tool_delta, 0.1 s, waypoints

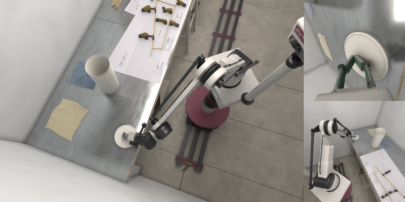R -241 1239 195, -68 70 23, 66 72 -23, 0. Base. Camera 2121, -5 94 33, 100 5 0

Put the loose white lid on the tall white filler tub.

R498537461499500500500 B500500500
